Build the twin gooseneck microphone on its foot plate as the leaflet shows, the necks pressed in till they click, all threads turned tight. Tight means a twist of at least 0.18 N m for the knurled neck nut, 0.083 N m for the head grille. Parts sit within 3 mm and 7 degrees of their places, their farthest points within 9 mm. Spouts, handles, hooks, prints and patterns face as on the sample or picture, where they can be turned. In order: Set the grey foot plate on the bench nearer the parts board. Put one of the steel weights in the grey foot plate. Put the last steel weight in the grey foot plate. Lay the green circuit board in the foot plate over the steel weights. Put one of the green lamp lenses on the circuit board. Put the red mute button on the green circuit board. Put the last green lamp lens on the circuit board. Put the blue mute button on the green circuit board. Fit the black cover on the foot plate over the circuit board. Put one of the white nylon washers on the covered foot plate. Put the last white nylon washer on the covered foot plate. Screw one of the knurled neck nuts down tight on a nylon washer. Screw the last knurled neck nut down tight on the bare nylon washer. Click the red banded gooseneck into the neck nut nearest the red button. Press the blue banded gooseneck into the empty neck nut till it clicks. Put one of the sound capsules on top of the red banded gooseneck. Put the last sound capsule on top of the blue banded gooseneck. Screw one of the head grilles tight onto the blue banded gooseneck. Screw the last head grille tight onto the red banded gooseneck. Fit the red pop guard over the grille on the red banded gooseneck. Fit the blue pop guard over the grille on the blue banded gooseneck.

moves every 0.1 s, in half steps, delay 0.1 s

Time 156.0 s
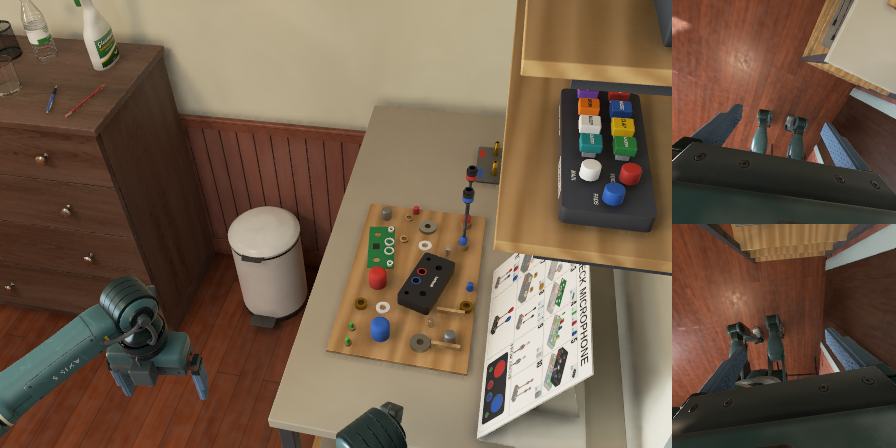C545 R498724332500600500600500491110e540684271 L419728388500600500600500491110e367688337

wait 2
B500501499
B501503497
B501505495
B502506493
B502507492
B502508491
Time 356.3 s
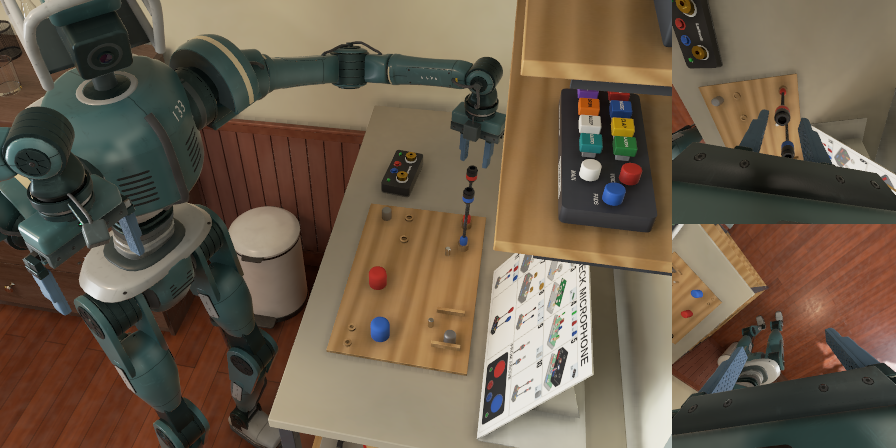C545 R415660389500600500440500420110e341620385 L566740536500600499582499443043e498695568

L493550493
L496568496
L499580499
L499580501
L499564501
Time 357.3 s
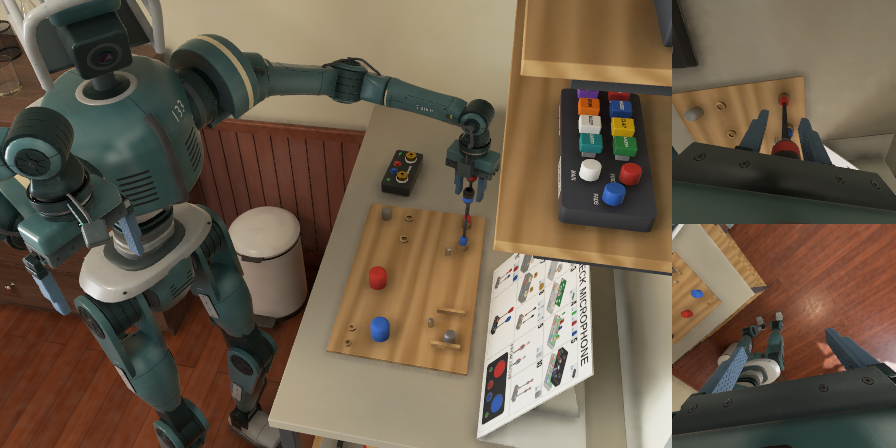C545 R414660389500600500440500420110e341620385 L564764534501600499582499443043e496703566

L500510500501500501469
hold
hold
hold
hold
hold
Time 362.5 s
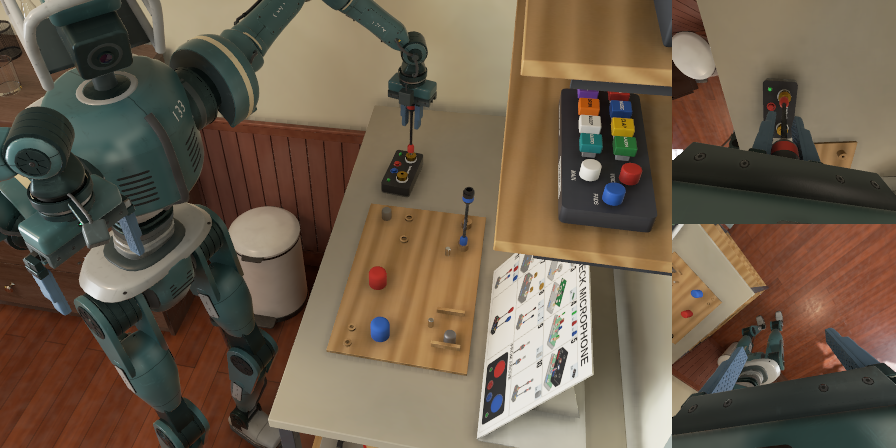C545 R415660389500600500440500420110e341620385 L536755593500600500586500449024e479652589

L499512499
L499512499
L500510500
L500510500
L500512500
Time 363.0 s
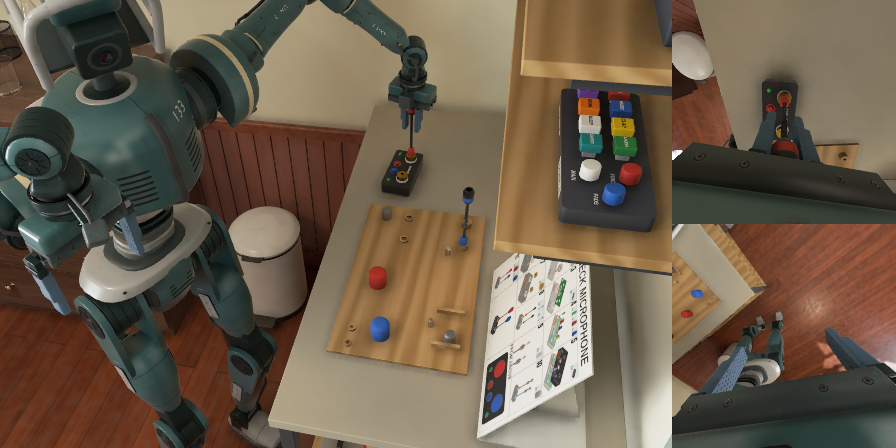C545 R415660389500600500440500420110e341620385 L536757593500600500586500449024e479654589

L500516500
L500502500
hold
hold
hold
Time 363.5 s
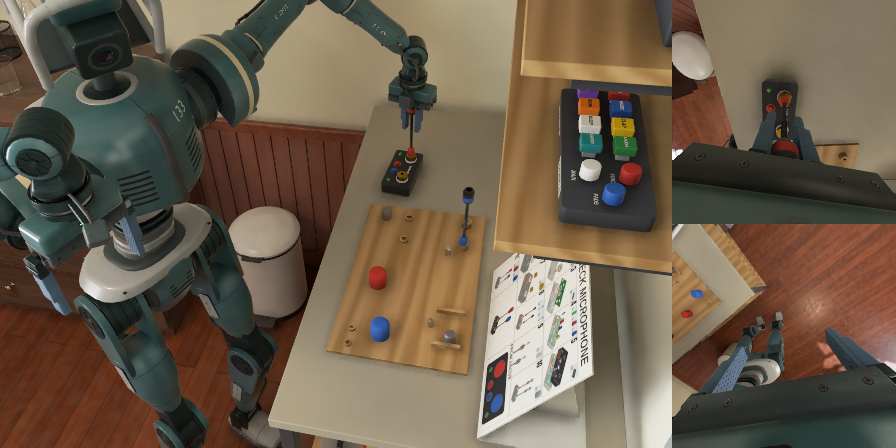C545 R415660389500600500440500420110e341620385 L536757593500600500586500449024e479654589

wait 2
L500508500
L500514500
L500520500
L500526500
L500532500
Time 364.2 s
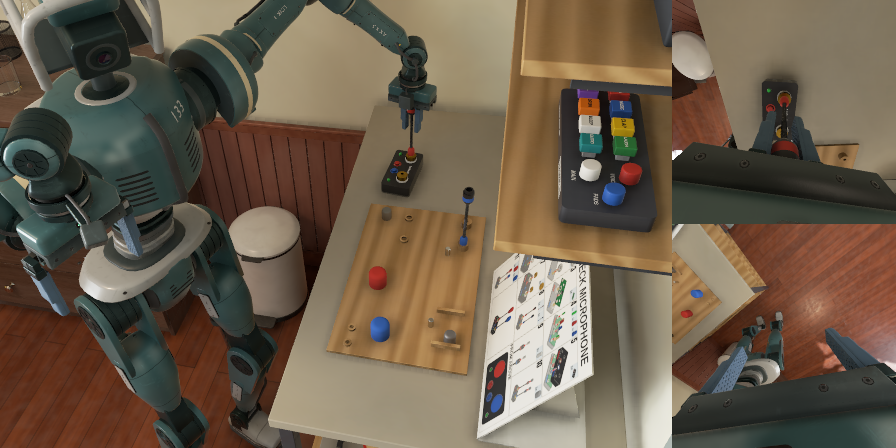C545 R414660389500600500440500420110e341620385 L536757593500600500586500450024e480654589

L497538500
hold
L496536499
L496524499
L496512499
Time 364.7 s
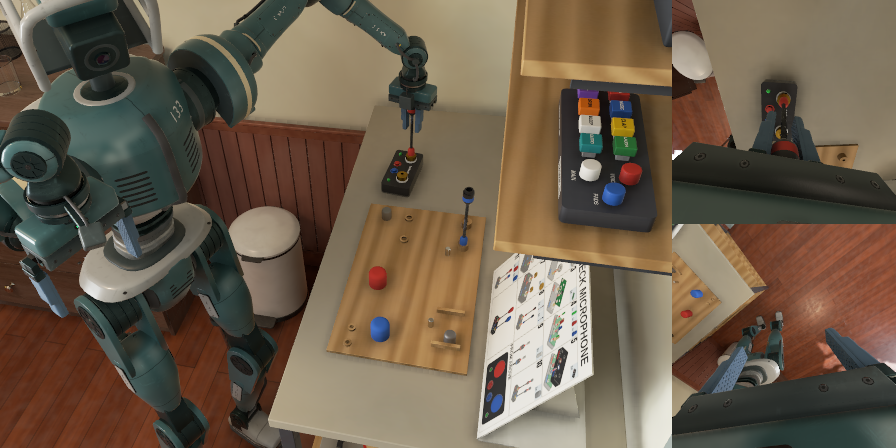C545 R414660389500600500440500420110e341620385 L537758593500600500586500450024e480655589

L496506499
L496500499
L496498499
hold
L497498497
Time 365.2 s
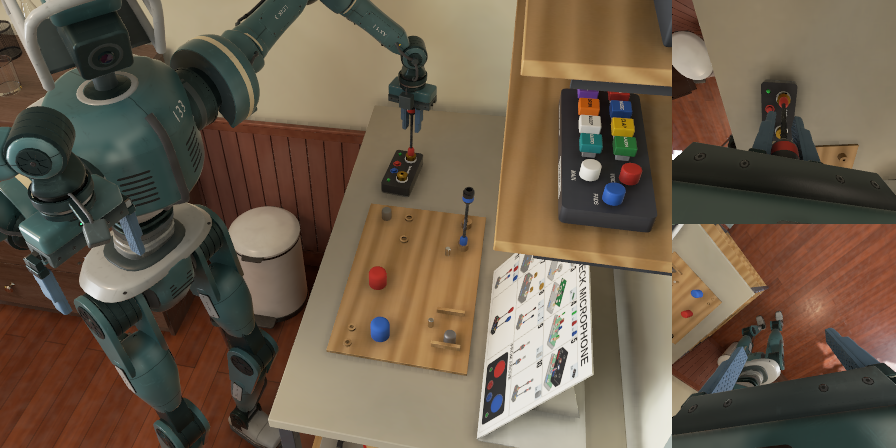C545 R415660389500600500440500420110e341620385 L536758593500600500586500450024e479654589

hold
L497498497499500501517
hold
L500498497500500500500
hold
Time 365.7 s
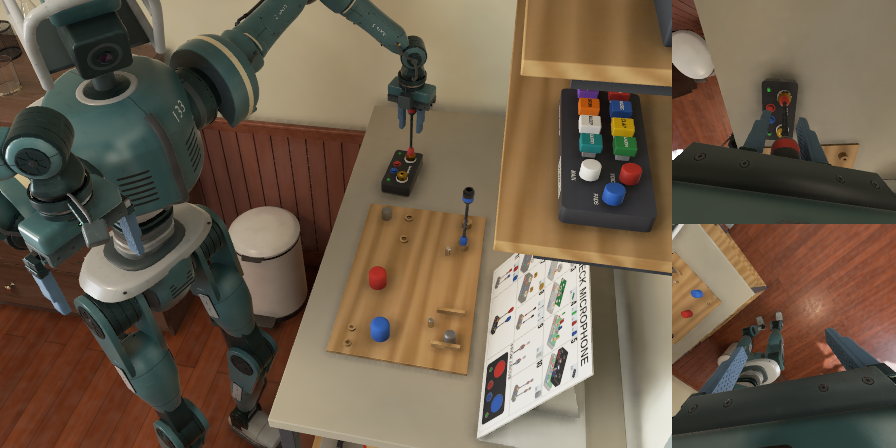C545 R415660389500600500440500420110e341620385 L536757593500600500586500450041e479653589

L501498501
L501484501
L500462500
L500432500
L500412500
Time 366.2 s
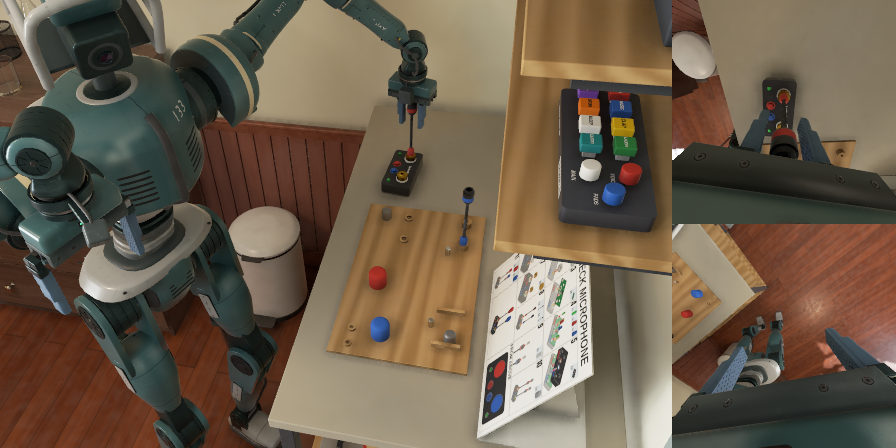C545 R415660389500600500440500420110e341620385 L536750593500600500586500450041e477648588

L503410494
L506422483500500500503
L512448459499498501500
L521472433
L528492412500496500500
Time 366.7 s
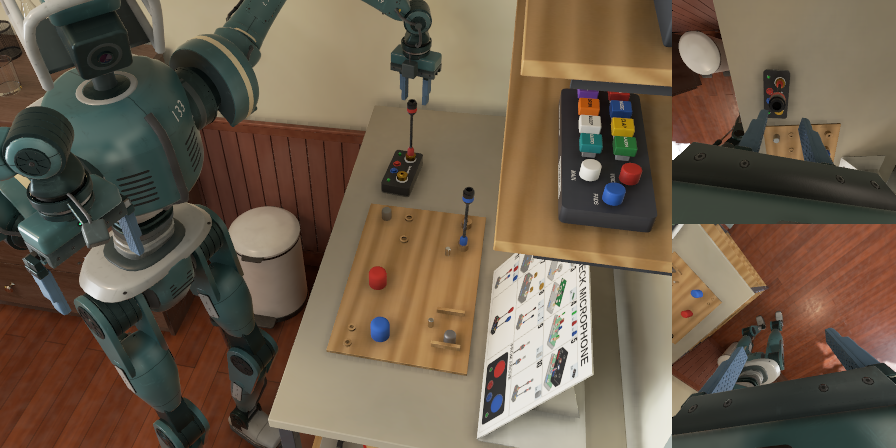C545 R415660389500600500440500420110e341620385 L538732585500600500587500450044e474639586

L533502401500496500500
L533506395500496500500
L533506395500496500500e542518477
L533506395497496500500e546522473
L535504397497496500500e548522469
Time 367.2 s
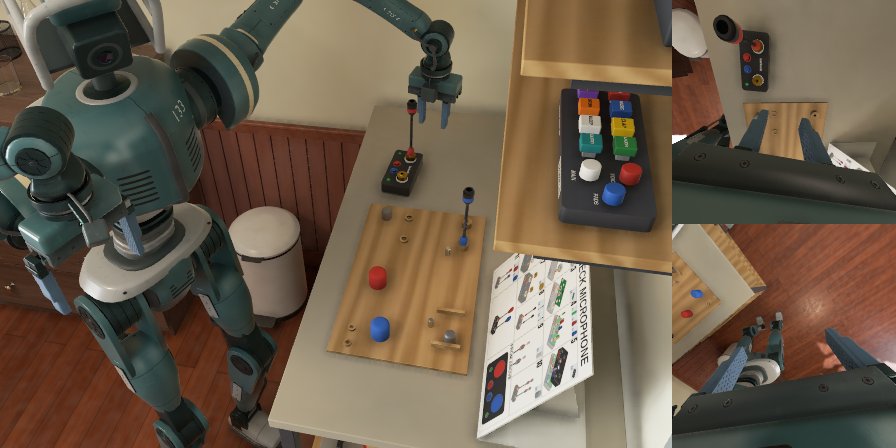C545 R415660389500600500440500420110e341620385 L547733558500600500589500454044e485643580

L535504397499496499500e549518459
L535502397e552506444
L535502397499498499500
L536504395499496499500
L533510398
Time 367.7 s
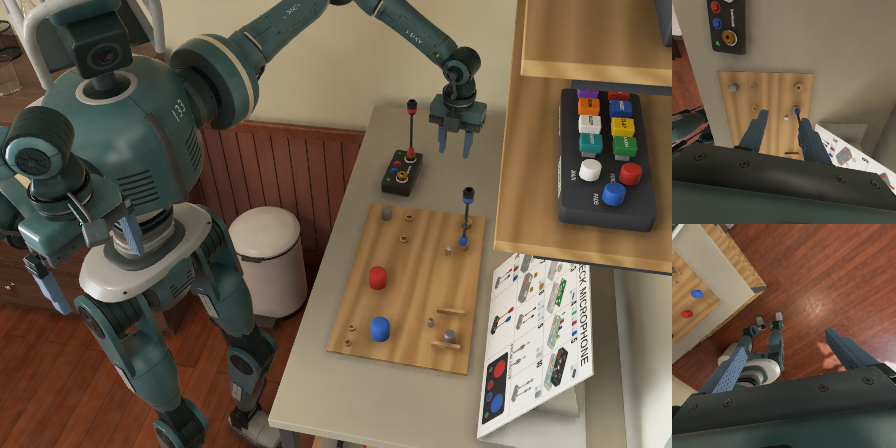C545 R415660389500600500440500420110e341620385 L555734531500600500590500457044e498645564

L529516408499498499500
L521524436499498499500
L511528466
L506520489
hold
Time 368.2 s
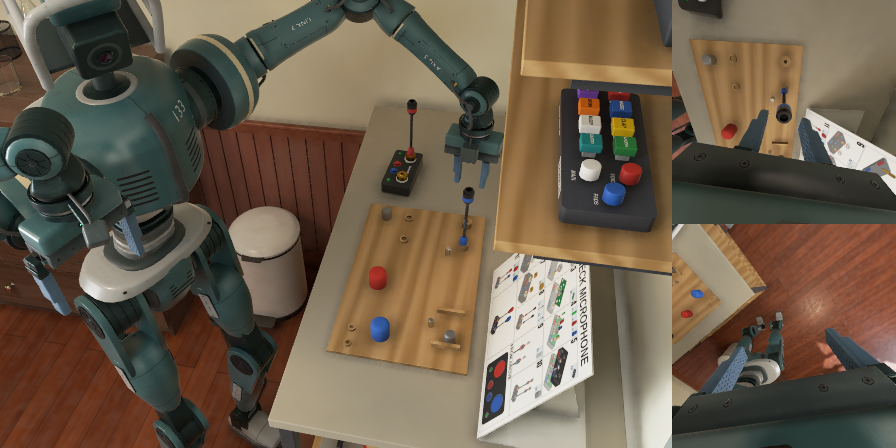C545 R415660389500600500440500420110e341620385 L560740516500600500591500458044e505647551

hold
L500498500
L500502500
L499514499
L496528496
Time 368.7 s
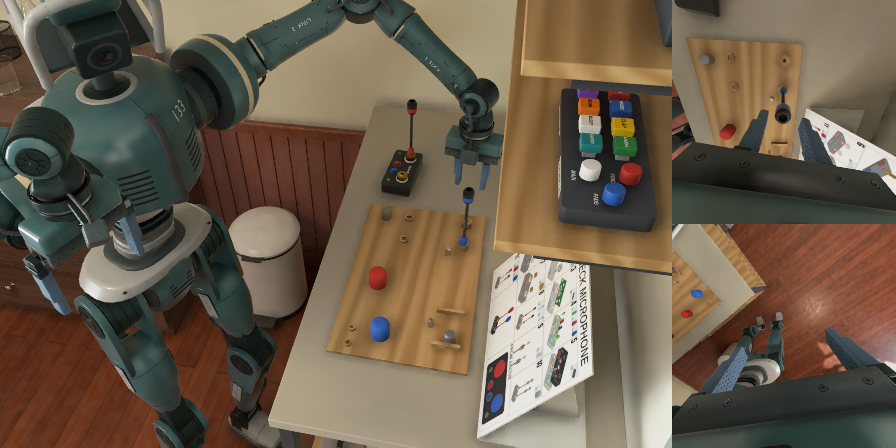C545 R415660389500600500440500420110e341620385 L560741516500600500591500458044e505647550

L496550496
L499568499
L501578501
L500574500
L497556500e515520462
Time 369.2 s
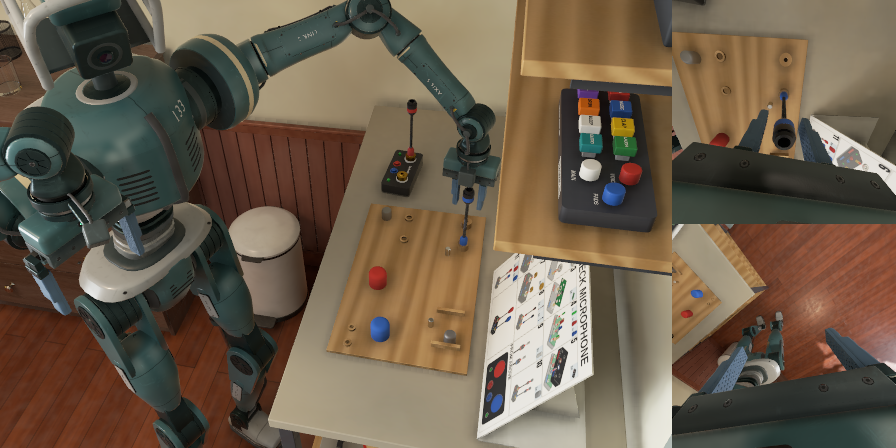C545 R415660389500600500440500420110e341620385 L560758516500600500591500458044e509656546

L496538499499502501500e511490429
L500520500500500500500e508480421
L504506501e502486449
L504500501
hold
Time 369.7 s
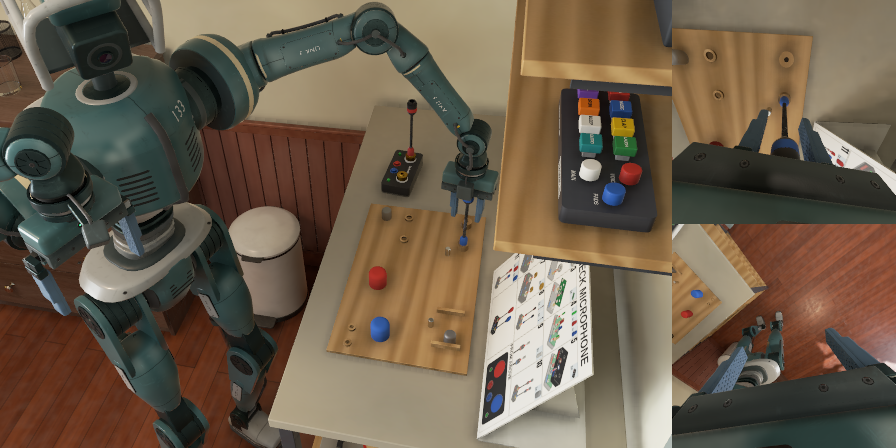C545 R415660389500600500440500420110e341620385 L560763516500600500591500458044e511654532

L500500500501500499500
hold
L500500500
L500500500500500500468
hold
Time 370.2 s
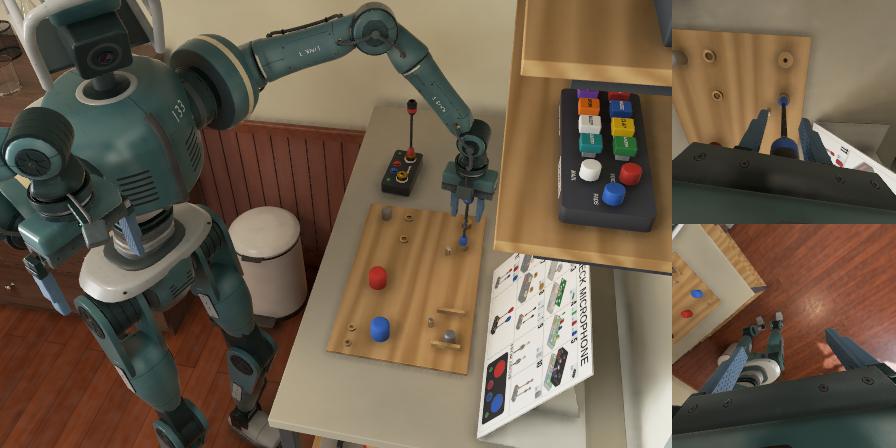C545 R415660389500600500440500420110e341620385 L560763516500600500591500458039e511654532

L500500500
hold
hold
hold
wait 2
L500482500
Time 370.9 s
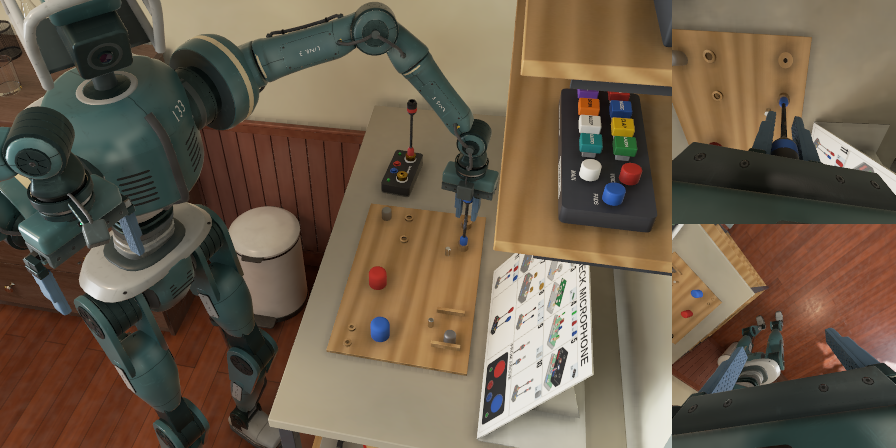C545 R415660389500600500440500420110e341620385 L560763516500600500591500458024e511654532

L497462503e492476526
L490448516e485466550
L482446533500498500500e478460557
L469456560e472458562
L457470584499496501500e465458570
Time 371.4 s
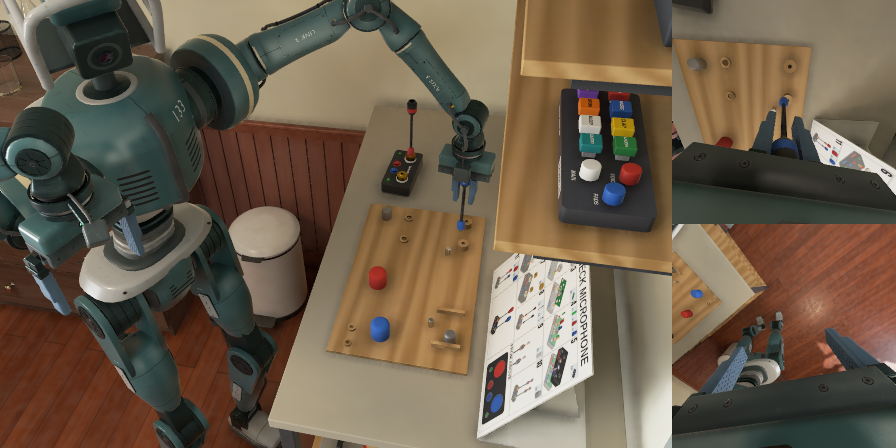C545 R415660389500600500440500420110e341620385 L556752523501600500591499459024e506645544

L448484598499496501500
L446490601501496501500
L447492599501496501500
L446490598501496501500
L446492598501496501500
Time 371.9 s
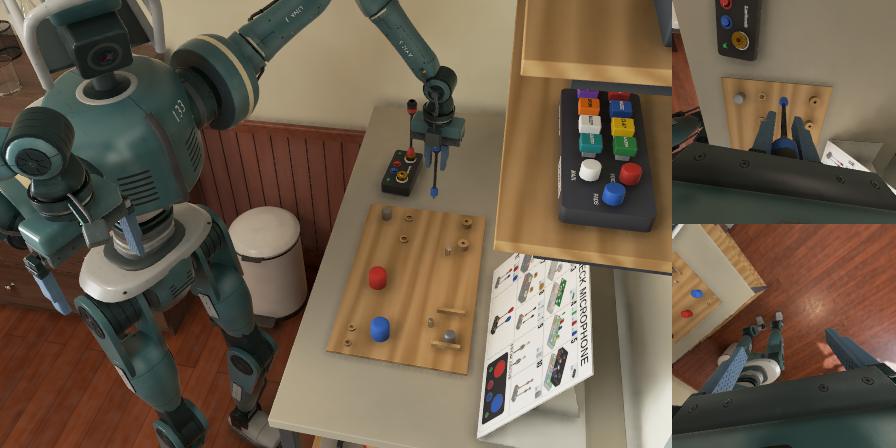C545 R415660389500600500440500420110e341620385 L542748549500600499593500462024e495637563

L447494599e455480546
L450498597501496501500
L453504591
L465516567
L479522541501498499500
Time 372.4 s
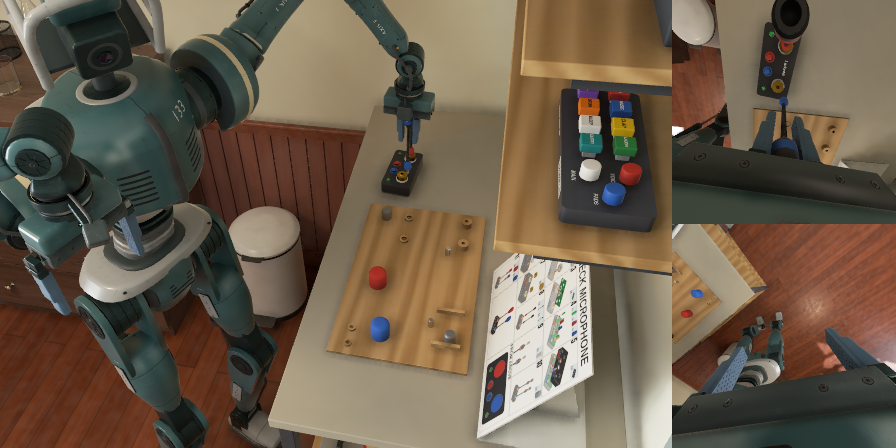C545 R415660389500600500440500420110e341620385 L530749572500600499594500465024e484635575

L493516518
L497506506
hold
hold
L500500500
L499504499
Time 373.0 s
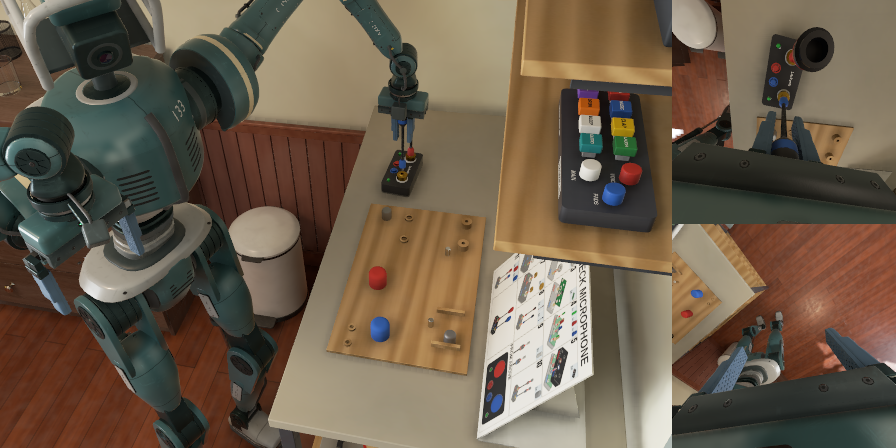C545 R415660389500600500440500420110e341620385 L529751574500600500594500465024e484636575

L497508497
L497510497
L500510500
L501510501
L501510501
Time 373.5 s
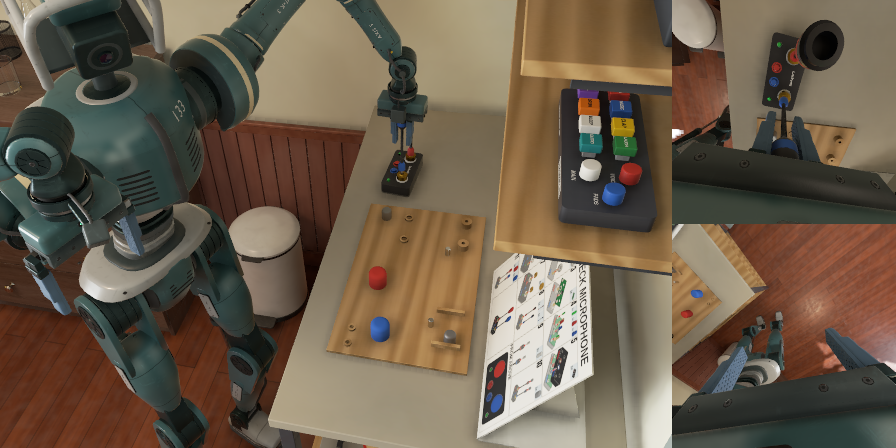C545 R415660389500600500440500420110e341620385 L529754574500600500594500466024e485638576

L500512500
L500512500
L500512500
L500510500
L500510500
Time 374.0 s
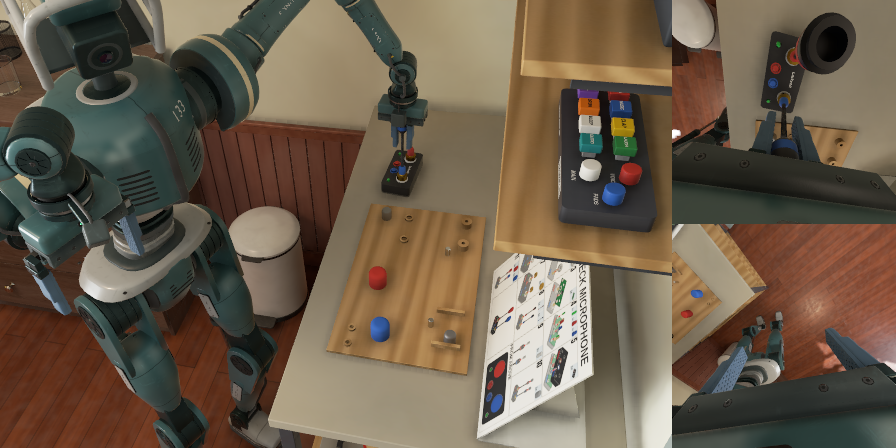C545 R415660389500600500440500420110e341620385 L529757574500600500594500465024e486640576

L500500500
hold
hold
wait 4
L499506499
L499512499
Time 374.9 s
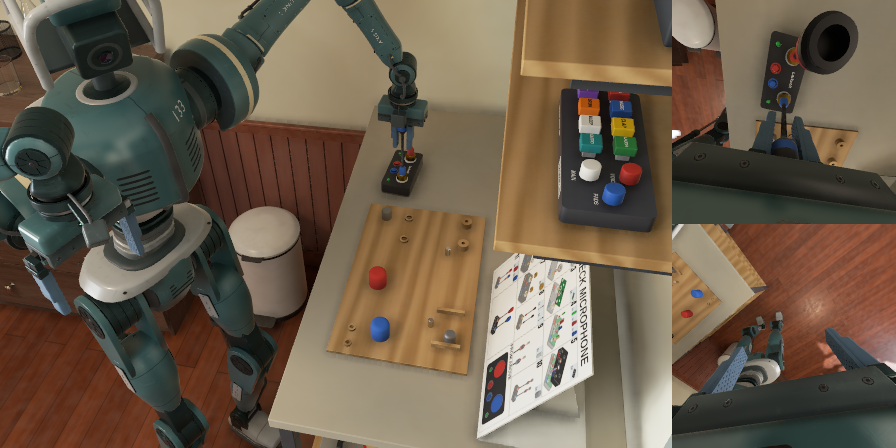C545 R415660389500600500440500420110e341620385 L529757574501600500594500465024e487640576

L500520500
L499526501499500501500
L499530501
L497534500
L496536501
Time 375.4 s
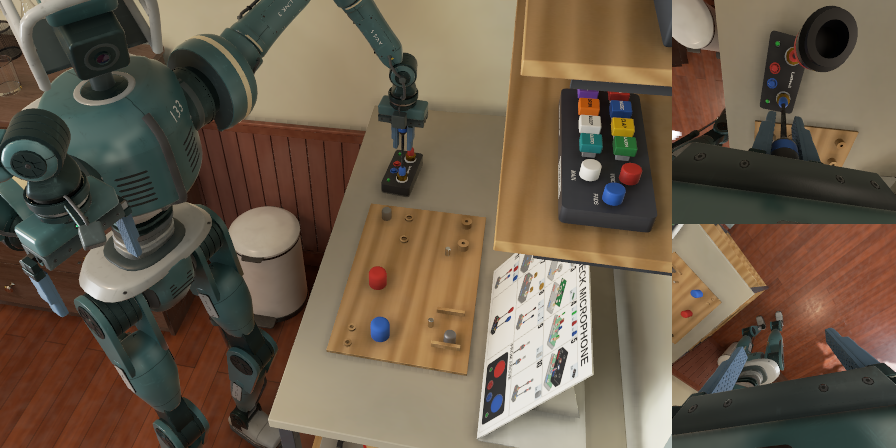C545 R414660389501600500440501420110e341620385 L529757574501600500594499465024e487641576

L496534501
L496524501
L496512501
L496504501
L496498501
hold
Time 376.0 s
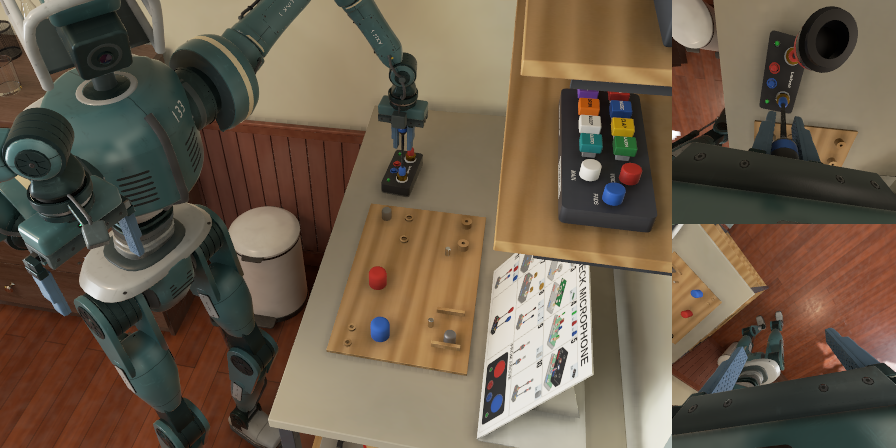C545 R415660389500600500440500420110e341620385 L529757574501600500594499465024e486640576

L497496500
hold
hold
L500498500499500501517
hold
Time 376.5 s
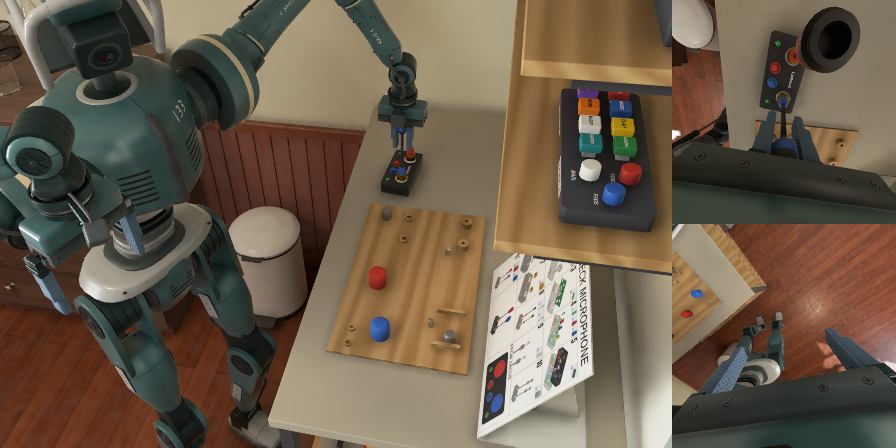C545 R415660389500600500440500420110e341620385 L529757574501600500594499465024e486640576

hold
hold
hold
hold
L500498500
